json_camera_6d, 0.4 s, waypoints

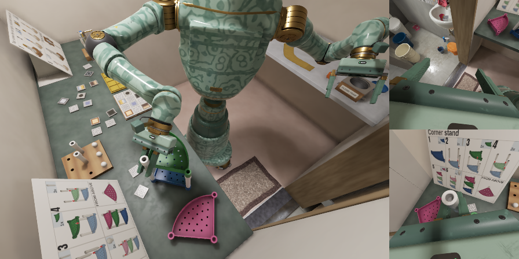R -145 120 510, -33 94 11, -91 -35 20, 16. L 523 -110 591, -20 97 14, -83 -25 50, 110. Base. Camera 754, 3 -56 -83
{"right": {"position": [-0.145, 0.120, 0.510], "rotation": [-0.228, 0.034, -0.973, -0.915, -0.349, 0.202], "gripper": 0.016}, "left": {"position": [0.523, -0.110, 0.591], "rotation": [-0.516, 0.021, -0.856, -0.833, -0.246, 0.496], "gripper": 0.110}, "base": [0.000, 0.000, 0.000]}

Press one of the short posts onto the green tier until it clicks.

{"right": {"position": [-0.047, 0.113, 0.507], "rotation": [-0.121, 0.069, -0.990, -0.974, -0.201, 0.105], "gripper": 0.000}, "left": {"position": [0.523, -0.110, 0.591], "rotation": [-0.516, 0.021, -0.856, -0.833, -0.246, 0.496], "gripper": 0.110}, "base": [0.000, 0.000, 0.000]}
